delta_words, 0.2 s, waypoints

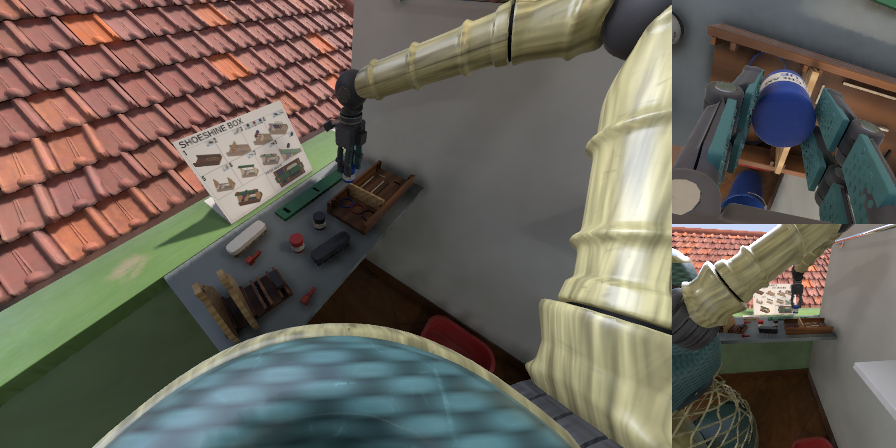R 44 437 638, 1 100 1, 64 -2 77, 41. Base. Camera 609, 0 75 66, 100 0 0

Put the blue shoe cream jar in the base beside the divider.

R left 3 down 33 near 18 tipnear 1 ccw 4 close 7 B500500500
